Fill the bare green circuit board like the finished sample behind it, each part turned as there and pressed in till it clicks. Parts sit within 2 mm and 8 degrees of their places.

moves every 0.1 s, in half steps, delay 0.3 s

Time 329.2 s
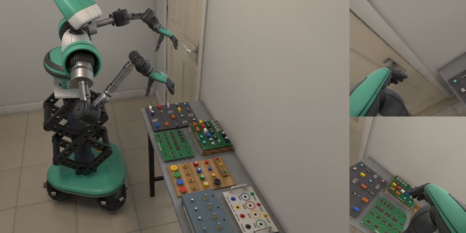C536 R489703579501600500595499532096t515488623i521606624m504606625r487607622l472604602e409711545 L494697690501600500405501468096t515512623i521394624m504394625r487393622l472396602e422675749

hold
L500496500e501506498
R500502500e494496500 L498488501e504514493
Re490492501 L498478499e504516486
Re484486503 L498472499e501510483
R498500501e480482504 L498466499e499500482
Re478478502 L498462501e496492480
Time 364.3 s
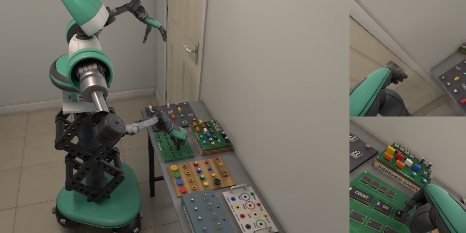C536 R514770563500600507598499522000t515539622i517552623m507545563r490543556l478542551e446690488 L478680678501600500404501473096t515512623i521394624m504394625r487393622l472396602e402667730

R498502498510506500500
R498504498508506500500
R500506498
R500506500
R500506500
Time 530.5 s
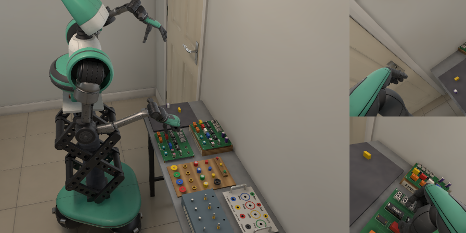C536 R504766584499599513591496540019t515523624i515571626m506543574r490540566l478539559e405737544 L478680678501600500404501473096t515512623i521394624m504394625r487393622l472396602e402667730

R498528498
R498530498
R498532498t500498501
R498532498
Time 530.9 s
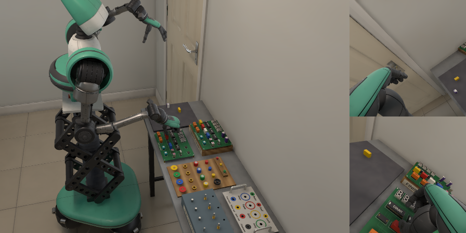C536 R504767583499599513591495540018t515524624i515571626m506543574r490540566l478539559e404737544 L478680678501600500404501473096t515512623i521394624m504394625r487393622l472396602e402667730

Rt500497502
Rt500496502
hold
Rt500495502
R500524500t499494502
R502508502
R504494504t499493502
R502484502
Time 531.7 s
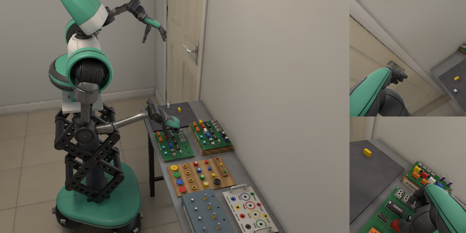C536 R504767583499599513591496540017t515525623i515571626m506543574r490540566l478539559e404737544 L477680678501600500404501473096t515512623i521394624m504394625r487393622l472396602e402667730

R500470500
R498456500502500498500t500502499
R500442500t501503499
R502426498502498500500t501503499e524504518
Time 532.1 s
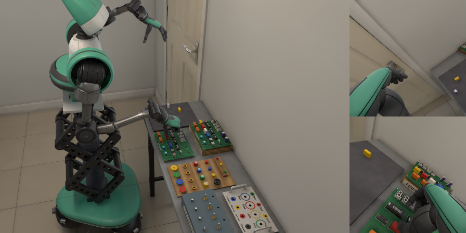C536 R505766584498599513591497540022t515520626i515571626m506543574r490540566l478539559e405738545 L478680678501600500404501473096t515512623i521394624m504394625r487393622l472396602e402667730

R502422496e530506524
R500442498t500501500
R500474498
hold
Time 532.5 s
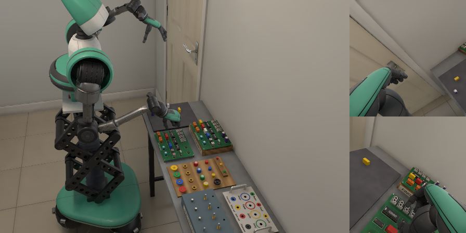C536 R504755583499599514591495541020t515522625i515571626m506543574r490540566l478539559e408738547 L478680678501600500404501473096t515512623i521394624m504394625r487393622l472396602e402667730

R500500500
hold
hold
R500486500
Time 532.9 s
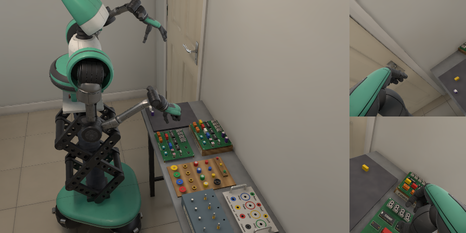C536 R505748583499599514591496541019t515523625i515571626m506543574r490540566l478539559e411739549 L478680678501600500404501473096t515512623i521394624m504394625r487393622l472396602e402667730

R500474498
hold
R500500500
hold
hold
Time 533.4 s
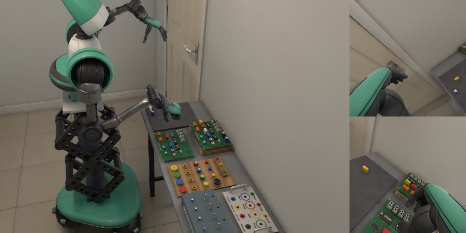C536 R505745583499599514591495541019t515523625i515571626m506543574r490540566l478539559e412739549 L478680678501600500404501473096t515512623i521394624m504394625r487393622l472396602e402667730

hold
hold
R500498506502496498500
R502494516502490494500
R502488528504482490500
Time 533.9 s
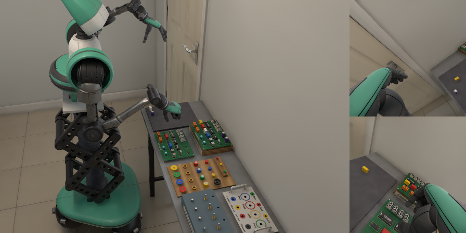C536 R505745583499599514591496541019t515523625i515571626m506543574r490540566l478539559e412739549 L478680678501600500404501473096t515512623i521394624m504394625r487393622l472396602e402667730

R503482540506476486500
R501476554510470480500
R499472566512464476500
R495466574516458472500
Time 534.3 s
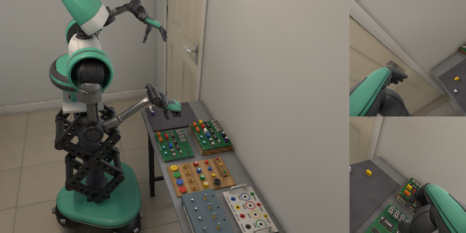C536 R505743587502599516587490549019t515523625i515571626m506543574r490540566l478539559e413739549 L478680678501600500404501473096t515512623i521394624m504394625r487393622l472396602e402667730

R491458582518454468500e514500484
R483450590523452464500e514500480
R475442594527452460500e514498480
R469436594531452458500e514498482
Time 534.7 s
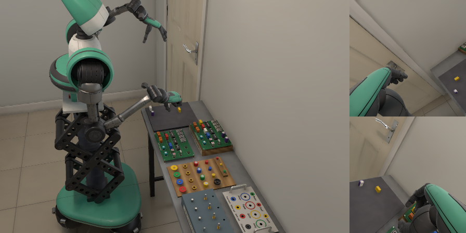C536 R505737601513595527568472568019t515523625i515571626m506543574r490540566l478539559e414739548 L478680678501600500404501473096t515512623i521394624m504394625r487393622l472396602e402667730

R461430591535452457500e518498482
R455426589541456457500e518498480
R449422581545462459500e518498478
R449422571547468463500e520496476
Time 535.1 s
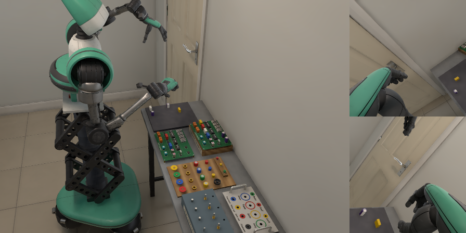C536 R500725621525583549531445577019t515523625i515571626m506543574r490540566l478539559e418739545 L478680678501600500404501473096t515512623i521394624m504394625r487393622l472396602e402667730

R451424559548476469500e520494476
R457430549548484475500e520494476
R465438539546492483500e522494476
R478450532544500493500e524494476
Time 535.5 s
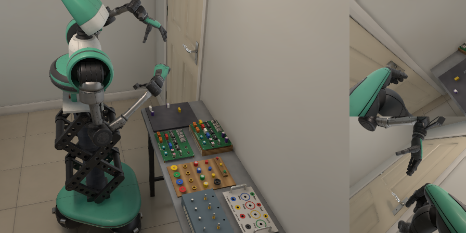C536 R490709638529557577493421561019t515523625i515571626m506543574r490540566l478539559e422738540 L478680678501600500404501473096t515512623i521394624m504394625r487393622l472396602e402667730

R492464528538508503500e526492478
R504480528530514512500e528490482
R514494532520516522500e534490491
R521508540509516536500e544490499
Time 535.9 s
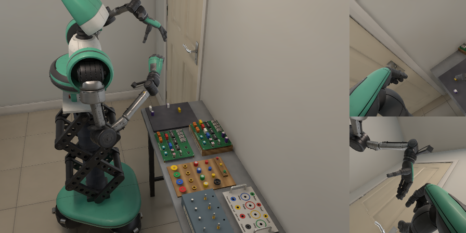C536 R484696646530527592483407533019t515523625i515571626m506543574r490540566l478539559e427737535 L478680678501600500404501473096t515512623i521394624m504394625r487393622l472396602e402667730

R521520552501512550500e558488511
R513524568495506562500e572484523
R499524580491500570500e583478537
R483526586485496572500
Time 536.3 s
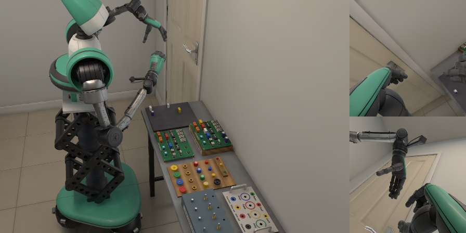C536 R487695654535522591504403522019t515523625i515571626m506543574r490540566l478539559e434735533 L478680678501600500404501473096t515512623i521394624m504394625r487393622l472396602e402667730

R471530582479494568500e593462551
R461540571473496564500e591452551
R455550555465500557500e587444549
R455562537457504549500e579440545
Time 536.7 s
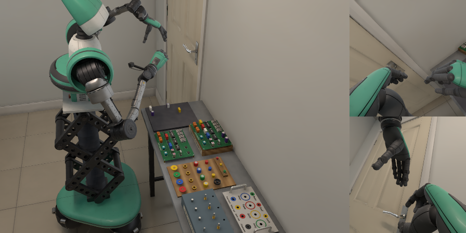C536 R486702670520543588548417529019t515523625i515571626m506543574r490540566l478539559e450731540 L478680678501600500404501473096t515512623i521394624m504394625r487393622l472396602e402667730

R460572517453506539500e571438543
R468578498450510531500e563434539
R478578480448516523500e555434537
R489572466448520517500e549432535
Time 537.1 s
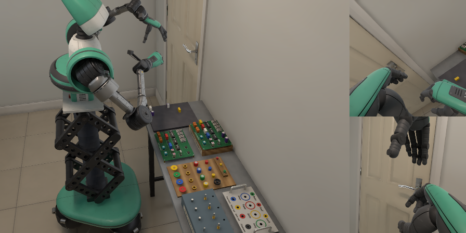C536 R477714679499567574574450546019t515523625i515571626m506543574r490540566l478539559e466721550 L478680678501600500404501473096t515512623i521394624m504394625r487393622l472396602e402667730

R499566454450522511500e542436531
R509556446452522505500e536438529
R515546442454522501500e528444524
R519536442458522497500e524448522
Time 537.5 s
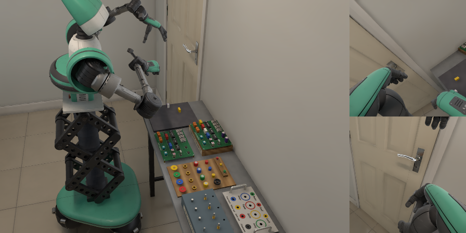C536 R473731674494588547585480548019t515523625i515571626m506543574r490540566l478539559e478708557 L478680678501600500404501473096t515512623i521394624m504394625r487393622l472396602e402667730

R521524444464520495500e518452518
R521518450470518494500e514460516
R519512458476514494500e512468512
R515508464480512494500e508476510
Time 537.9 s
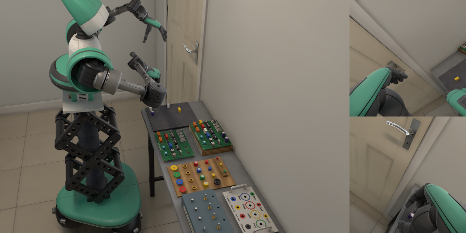C536 R476741661499598520592493538019t515523625i515571626m506543574r490540566l478539559e484697562 L478680678501600500404501473096t515512623i521394624m504394625r487393622l472396602e402667730

R510504474486510496500e506482508
R506500486492506498500
hold
R500498500
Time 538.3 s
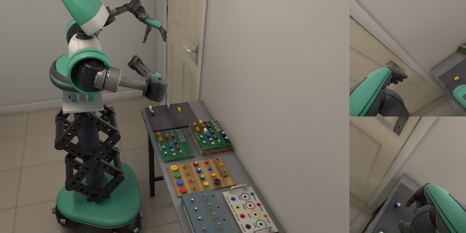C536 R480743652505600504596494529019t515523625i515571626m506543574r490540566l478539559e486690564 L478680678501600500404501473096t515512623i521394624m504394625r487393622l472396602e402667730

hold
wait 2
R492498498
R482500494
R474512494
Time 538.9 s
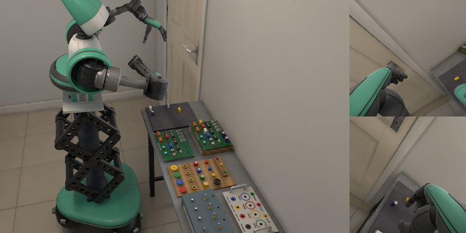C536 R480743651505600502596495528019t515523625i515571626m506543574r490540566l478539559e487689564 L478680678501600500404501473096t515512623i521394624m504394625r487393622l472396602e402667730

R472530494t500504500i500496500
R476552494t500503499i500496499
R480566494500500498500t501508498i501491498m500500498r500500499l501501499e488528504
R486574494502502498500t500501500i500498500m500500501r500500501l501500500e486528504
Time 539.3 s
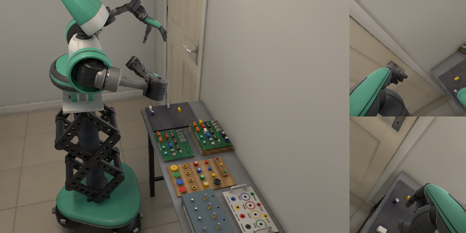C536 R477745650505600502596495528019t515523625i515571626m506543574r490540566l478539559e486689565 L478680678501600500404501473096t515512623i521394624m504394625r487393622l472396602e402667730

R490570496t500503500i500496500m500501500r500499500e486526504
R494560498t500506499i501494499m500500498r500500498l500500498
R496548500t500499500i499500500m500500501r500500501l500500501
R498532500t499498501m500500501r500500501l500500501
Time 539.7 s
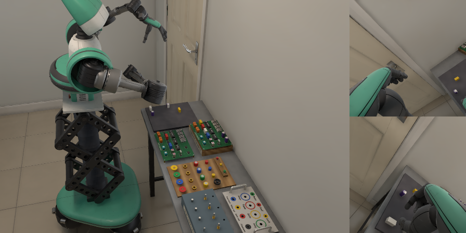C536 R473758649506600502596494527011t516528624i516565625m506543574r490540566l479539559e484695566 L478680678501600500404501473096t515512623i521394624m504394625r487393622l472396602e402667730

R500520500
hold
hold
hold
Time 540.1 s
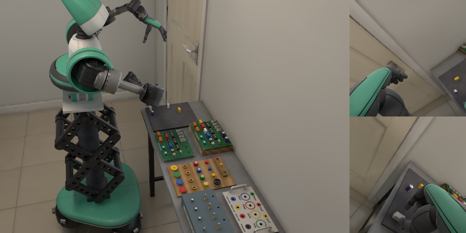C536 R473767649506600502596494527010t515528624i515564625m506543574r490540566l479539560e481699566 L478680678501600500404501473096t515512623i521394624m504394625r487393622l472396602e402667730

hold
R500508498500502500500
R500516498
R498522498500502500500
R498520500t500505500i500497500
R498518500t500507500i500495500
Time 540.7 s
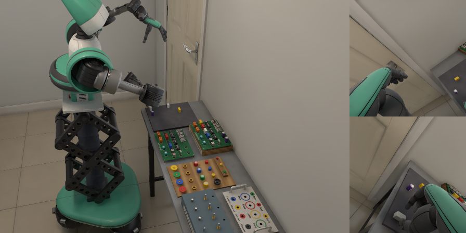C536 R473768649506600503596494526011t515528625i515565625m506544574r490540566l479539560e481700566 L478680678501600500404501473096t515512623i521394624m504394625r487393622l472396602e402667730

R500512500
Rt500506500i501495500
Rt500506500i501495500
Rt500501499i501495500
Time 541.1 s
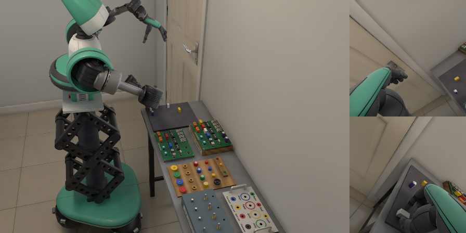C536 R472772649506600502596494526007t515531625i515563625m506544574r490540566l479539560e480702566 L478680678501600500404501473096t515512623i521394624m504394625r487393622l472396602e402667730

Rt500504498i500496498
Rt501509497i501493497m500500498r500500498l500500498
Rt502514496i502490496m500500497r500500497l501500497
hold
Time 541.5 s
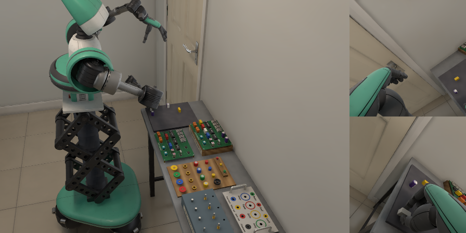C536 R472773649506600502596494526001t515535625i516559626m506544574r490540566l479539560e480703566 L478680678501600500404501473096t515512623i521394624m504394625r487393622l472396602e402667730

R500494500m500500497r500500497l501501497
R500486500i501489496m500500497r500500497e506490502
R502476496t501511496m500500497l500500498e510484498
R504466488m500500497r500500497l500500498
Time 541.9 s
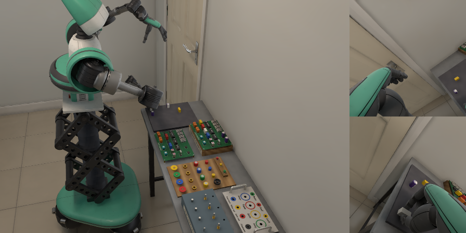C536 R472773649506600502596494526000t515536624i516558625m506544572r490540564l479539557e480703566 L478680678501600500404501473096t515512623i521394624m504394625r487393622l472396602e402667730

R512460470
R519458450m500500497r500501497l500501498
R527462426e525468426
R535466409m500500497r500501498l500501498e521460404
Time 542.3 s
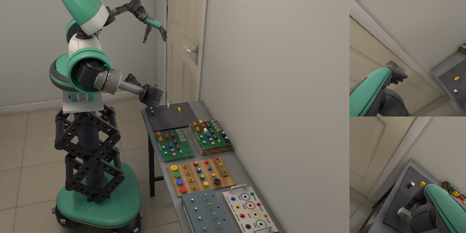C536 R473769648506600503596494526000t515536624i516558625m506544568r490540561l479539555e481700566 L478680678501600500404501473096t515512623i521394624m504394625r487393622l472396602e402667730

R540474395e514458388
R542480391e502458380
R542490389m500501498r499501499l500501499e490460378
R542494389e476460378
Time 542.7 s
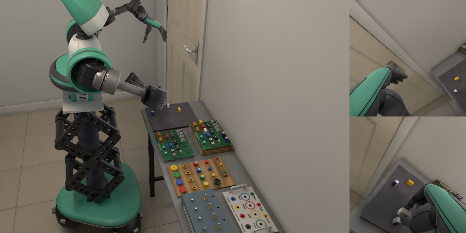C536 R478761634506600503596494526000t515536624i516558625m507544565r490541558l479540553e486694551 L478680678501600500404501473096t515512623i521394624m504394625r487393622l472396602e402667730

R542498389e462460379
R542500389r500502499e450460383
R542500389e436462385
R542500389e426462393
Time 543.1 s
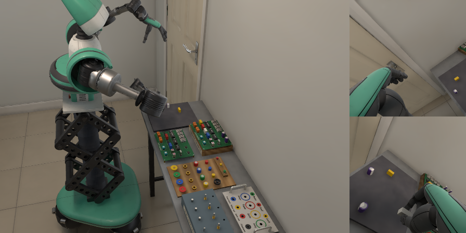C536 R486758612506600503596494526000t515536624i516558625m507545563r490542557l478542551e484686526 L478680678501600500404501473096t515512623i521394624m504394625r487393622l472396602e402667730

R540508395
R535524407
R527538426
R519546450
